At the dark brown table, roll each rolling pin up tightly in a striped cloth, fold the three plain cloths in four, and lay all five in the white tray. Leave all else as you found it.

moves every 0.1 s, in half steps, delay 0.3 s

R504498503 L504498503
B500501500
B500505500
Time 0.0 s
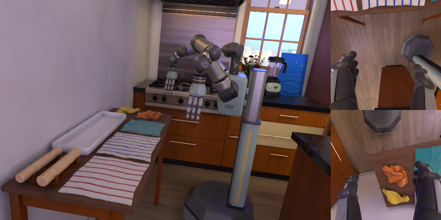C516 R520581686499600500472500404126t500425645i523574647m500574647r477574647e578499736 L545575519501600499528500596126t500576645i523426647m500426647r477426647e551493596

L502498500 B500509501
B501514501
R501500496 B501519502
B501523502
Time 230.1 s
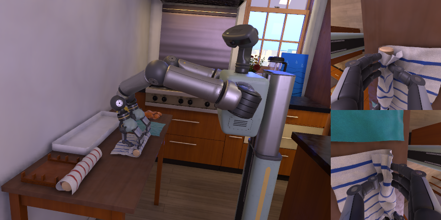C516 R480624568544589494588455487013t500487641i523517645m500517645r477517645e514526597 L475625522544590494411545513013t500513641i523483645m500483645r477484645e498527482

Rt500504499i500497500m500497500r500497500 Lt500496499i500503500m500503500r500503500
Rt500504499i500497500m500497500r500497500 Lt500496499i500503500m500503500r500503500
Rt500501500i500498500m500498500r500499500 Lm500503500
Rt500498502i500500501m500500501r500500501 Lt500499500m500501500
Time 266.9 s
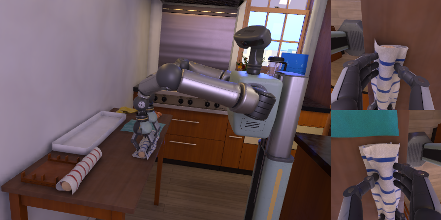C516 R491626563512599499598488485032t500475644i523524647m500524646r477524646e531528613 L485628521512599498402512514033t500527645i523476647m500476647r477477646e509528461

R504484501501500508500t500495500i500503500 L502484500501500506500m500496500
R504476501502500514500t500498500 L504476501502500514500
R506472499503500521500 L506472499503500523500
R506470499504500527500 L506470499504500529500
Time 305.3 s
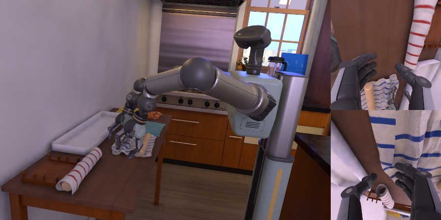C516 R447625534472590467595521478041t500470645i523529646m500529646r477529646e526541600 L468613480466594505407466513042t500531645i523471646m500471646r477471646e528518416

R491498505501504508500
R491498507503504510500
R491496505502504512500
R491496505500506512500
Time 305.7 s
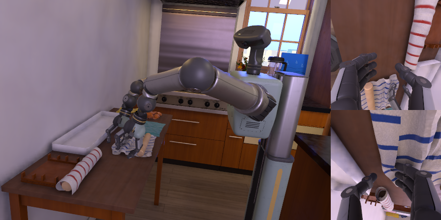C516 R445627533472590467595521478041t500470645i523529646m500529646r477529646e525542599 L468613480466594505407466513042t500531645i523471646m500471646r477471646e528518416

R492494503500506514500
R492490503502506514500e503492508
R494486503502506516500
R494484503502506518500
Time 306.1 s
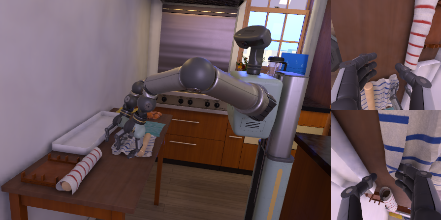C516 R443627534464588470592529474041t500470645i523529646m500529646r477529646e526542602 L468613480466594505407466513042t500531645i523471646m500471646r477471646e528518416

R491486505502506516500
R489486505502506516500
R487488504504508517500
R487492506502508518500
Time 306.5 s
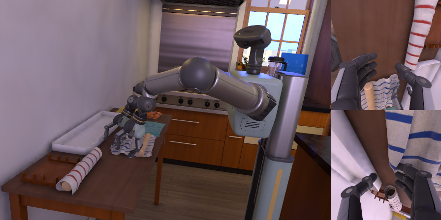C516 R440624535451583473586541471041t500470645i523529646m500529646r477529646e527540605 L468613480466594505407466513042t500531645i523471646m500471646r477471646e528518416

R485496506502506518500
R487504508502506516500
R489506507502506516500
R489506505502506514500
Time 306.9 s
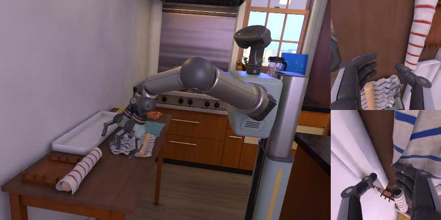C516 R436622536440577477579552467041t500470645i523529646m500529646r477529646e527541606 L468613480466594505407466513042t500531645i523471646m500471646r477471646e528518416

R491502505501504510500
hold
hold
hold
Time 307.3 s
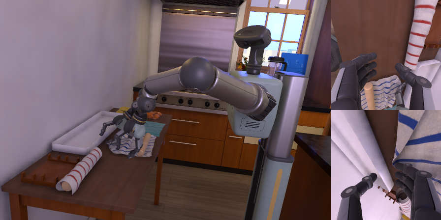C516 R433623537431570481571561465041t500470645i523529646m500529646r477529646e527543606 L468613480466594505407466513042t500531645i523471646m500471646r477471646e528518416

hold
hold
R502498502
hold
hold
R504498503
hold
R502498502
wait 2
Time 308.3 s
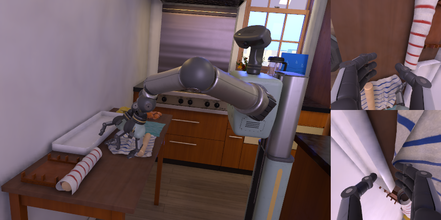C516 R433623537430569482570562465041t500470645i523529646m500529646r477529646e527543606 L468613480466594505407466513042t500531645i523471646m500471646r477471646e528518416

hold
R501500508
R498504516
R499504524
R502502533
R503500537 L501498506
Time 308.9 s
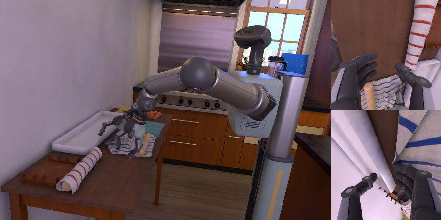C516 R432624539430569482570562465041t500470645i523529646m500529646r477529646e527544607 L468613480466594505407466513042t500531645i523471646m500471646r477471646e528518416

R505500541 L498498512502500502500
R506498545 L495498520504500503500
R506498547e510494528 L492500527506500501500
R506498545 L487500535508500501500
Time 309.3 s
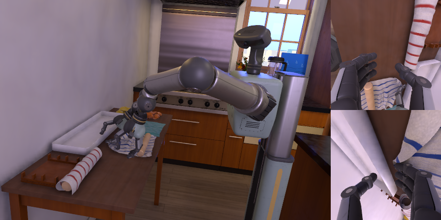C516 R432624546430569482570562465041t500470645i523529646m500529646r477529646e529544612 L468613481466594506407465513042t500531645i523471646m500471646r477471646e527518417

R506498545 L485502538508500503500
R506498547 L482502546510500503500
R506498547 L480502556512500504500
R506498545 L478504558514500504500
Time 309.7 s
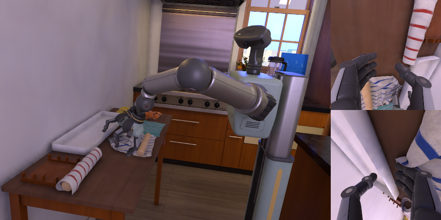C516 R433624556430569482570562465041t500470645i523529646m500529646r477529646e532542620 L465614488465593510408464511042t500531645i523471646m500471646r477471646e525520420

R506498545 L478504560514500504500
R506498545 L476504559514498504500
R508498545 L476504559513498506500e480512532
R508498547 L478504558513500506500
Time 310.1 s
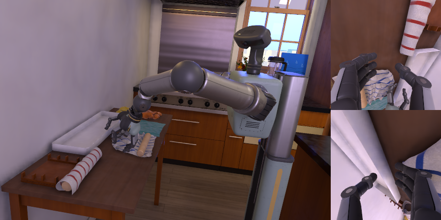C516 R434624566430569482570562465041t500470645i523529646m500529646r477529646e536542626 L459615500463591519408461507042t500531645i523471646m500471646r477471646e520523425

R506498547 L478502556514500504500
R506498543e512498518 L481502550512498504500
R505498539e510494513 L482502546512498504500
R503496537 L485502538510500503500
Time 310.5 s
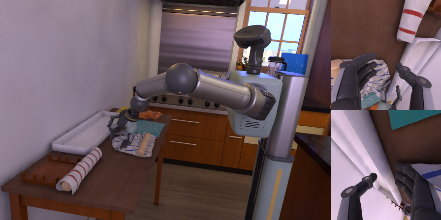C516 R435624577430569482570562465041t500470645i523529646m500529646r477529646e540542633 L454616513460587527410457503042t500531645i523471646m500471646r477471646e516526432

R504496533 L488500529508500503500
R503496521 L496498518
hold
hold
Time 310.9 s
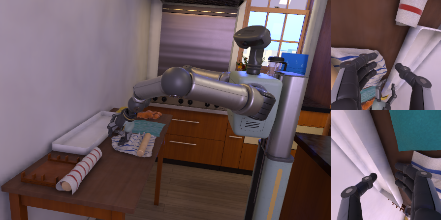C516 R436624585430569481570562465041t500470645i523529646m500529646r477529646e543541637 L450617522458584533410456499042t500531645i523471646m500471646r477471646e514529436

hold
hold
hold
R502498498 L502500498
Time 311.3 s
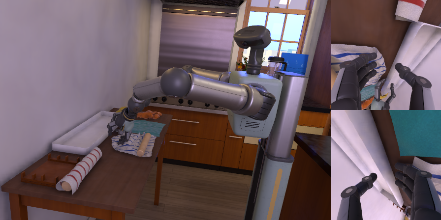C516 R436624586430569482570562465041t500470645i523529646m500529646r477529646e544541637 L450617523457584534411455499042t500531645i523471646m500471646r477471646e514529437

hold
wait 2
R504486499504500499500 L505510507507500495500
R508472497509500495500 L510522513511502491500
R511468495509498493500 L514528514512504489500
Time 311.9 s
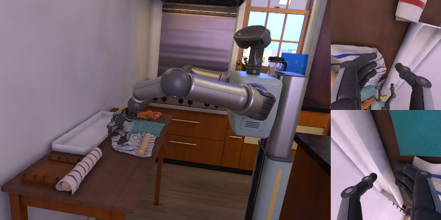C516 R436624586430569482570562465041t500470645i523529646m500529646r477529646e544541637 L450617523457584534411455499042t500531645i523471646m500471646r477471646e514529437

R513472494507498493500 L516528514511504491500
R515476496507498493500 L512528514507502493500
R517480496509498493500 L506524513503502494500
R519484496509498491500 L499518510
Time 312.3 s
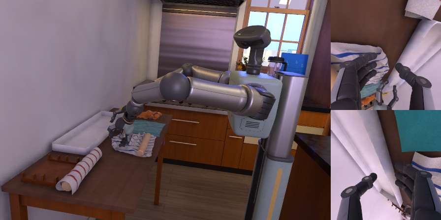C516 R437619585433573485573561469041t500470645i523529646m500529646r477529646e543535636 L452622526464584540408461497042t500531645i523471646m500471646r477471646e513534435

R521488495508498489500 L493512505
R523490493508498489500 L486504502501498504500e494504515
R525492493508498487500 L479498503501496508500
R529492494508498487500 L477496503501496510500
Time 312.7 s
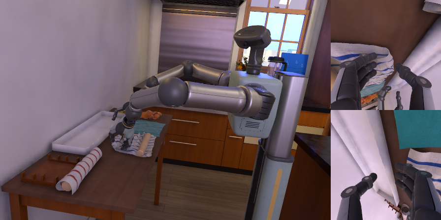C516 R441616584438577488577558473041t500470645i523529646m500529646r477529646e543531634 L452627528467584542407464497042t500531645i523471646m500471646r477471646e512537438

R529490492508498487500 L477496503502494512500
R529492492508498485500 L477492503502494512500
R529494492508498485500 L478488499502494512500
R529496494508498487500 L478488497502494514500
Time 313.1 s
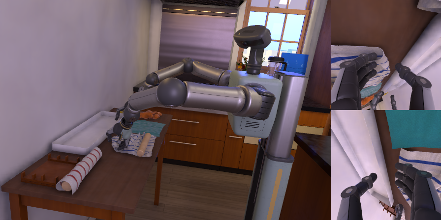C516 R447615583445583492583552478041t500470645i523529646m500529646r477529646e542527631 L447628529461582542409459495042t500531645i523471646m500471646r477471646e511538439

R529496492506498487500 L477490493502494516500
R529496492506498487500 L475494491502494516500
R527498494506498487500 L473498488502492514500
R525500493506500487500 L473502488502494512500
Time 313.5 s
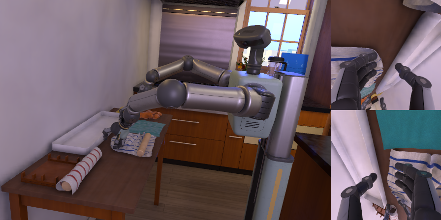C516 R453614581455589496588544482041t500470645i523529646m500529646r477529646e540524628 L441626529451577541414450490042t500531645i523471646m500471646r477471646e512539438

R525500493506500489500 L473502488502494512500
R525500491506500489500 L474500486503494510500
R525500493506500487500e489490474 L476500485501496510500
R525500493506500487500e490488472 L478498485501498508500
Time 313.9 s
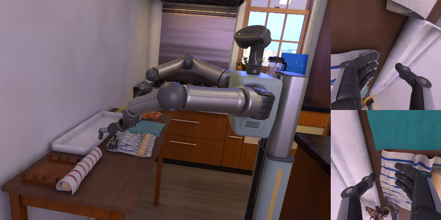C516 R458614580464593499592536484041t500470645i523529646m500529646r477529646e539522625 L435626527441570540420442485042t500531645i523471646m500471646r477471646e512542438

R523502493506500489500 L484496486
R515500496 L491496491500498502500
R508500499500500498500
hold
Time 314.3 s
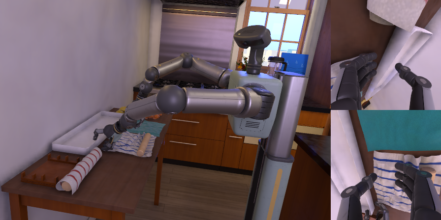C516 R464615578472596503595528486041t500470645i523529646m500529646r477529646e537519620 L429626524436566539424437483042t500531645i523471646m500471646r477471646e512543437

hold
hold
L502498500
R502498500 L502498502
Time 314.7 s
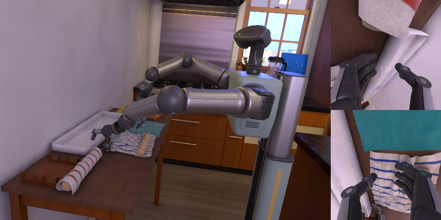C516 R465615578474597504596526486041t500470645i523529646m500529646r477529646e537519620 L428626523435566539425437482042t500531645i523471646m500471646r477471646e512543437

hold
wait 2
R492518499500500498500 L506480501496502497500t500504500i500496500m500496500r500496500e496480512
R482536498501500496500 L508464501491504495500t500507500i500492500m500492500r500492500
R478544495499500496500 L510458503487504492500t500511500i500489500m500489500r500489500
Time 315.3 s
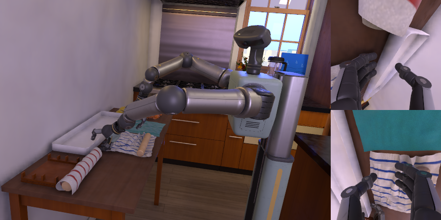C516 R465615578474597504596526486041t500470645i523529646m500529646r477529646e537519620 L428626523435566539425437482042t500531645i523471646m500471646r477471646e512543437

R479540493499500496500 L516466502487504490500m500491500r500491500
R485534494501500496500 L520472503487504490500
R489528492 L524480501485504488500
R493522495500500498500 L534486501486504486500t500502500
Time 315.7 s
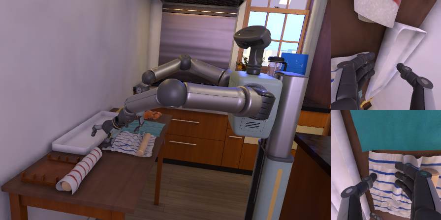C516 R461623577477597503596523486041t500470645i523529646m500529646r477529646e533526615 L430619524439571535422439489057t500538645i523463646m500463646r477463647e512535440

R496514499 L544486500486506484500
R500508500 L553488497484506482500
R500502500 L559490498482504481500
R498502500 L565492499482504481500
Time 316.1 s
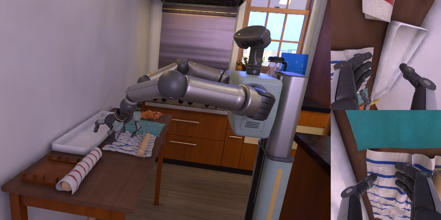C516 R458629576480598504597520486041t500470645i523529646m500529646r477529646e530530611 L436616523448580529416446497064t500542645i523460646m500460646r477460646e512529443

R494502499500500502500 L565494497485504480500
R488502500499500504500r500500501 L563496496487504480500e501476524
R482500500499500504500 L561498496487502480500
R478500497501500504500 L557498496487502480500
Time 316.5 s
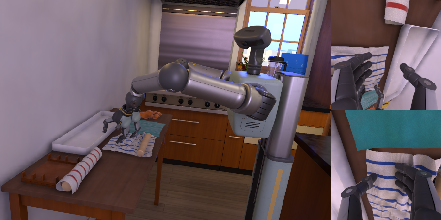C516 R457629576480598503597520486041t500470645i523529646m500529646r477529646e530530610 L449614522460590521409458506065t500542645i523460646m500460646r477459646e512524446

R478500497501500506500 L553500497489502480500
R476500497501500506500 L551502497488502482500
R476500497501500506500 L553502499488502482500
R480500497501500506500 L551504499490500483500
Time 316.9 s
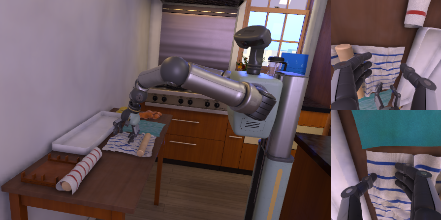C516 R453629576478597504596523486041t500470645i523529646m500529646r477528647e529531608 L462614521474596512404473511065t500542645i523460646m500460646r477459646e513520450

R482500500 L549506498492500483500
R486502498499500504500 L551510499492502483500
R492502497r500501500 L547510498492500485500
R498502500 L529506498495500489500
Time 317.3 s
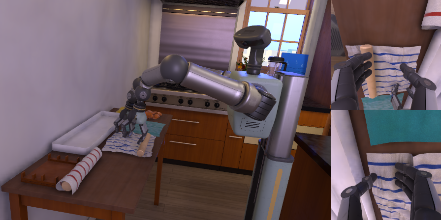C516 R448629575474596504595526486041t500470645i523529646m500529646r477529647e528532605 L473615521487599505402487513065t500542645i523460646m500460646r477459646e512519454

L510502499499500496500
hold
Rr500501501 L502498500
R502498500502500500500t500498500i500502500m500502500r500503501
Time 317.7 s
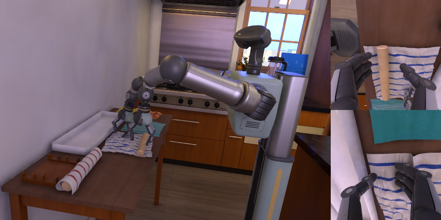C516 R446629575473596503595527486041t500470645i523529646m500529646r477529646e528533604 L481616520496600501401496514065t500542645i523460646m500460646r477459646e512520456

R506480499500500498500t500494500i500506500m500506500r500507501
R513460496499498494500t500491500i500509500m500509500r500511500 L502500500
R519454494499498492500t500491500i500509500m500509500 L502500500500498500500
R525462491499498490500i500506500m500506500r500505499 L504502501500498498500
